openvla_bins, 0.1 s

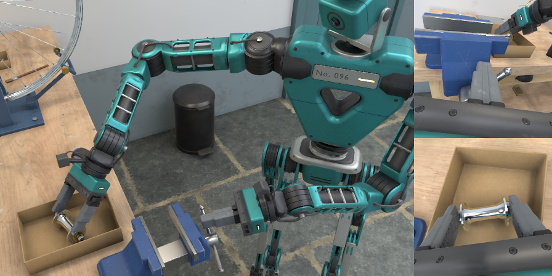R -332 189 1004, -49 87 6, -72 -44 54, 75. L 0 188 945, -97 23 0, -15 -63 76, 0. Camera 841, -1 -77 -64

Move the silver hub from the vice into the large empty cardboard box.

128 128 128 128 128 128 223 128 128 128 128 128 128 3
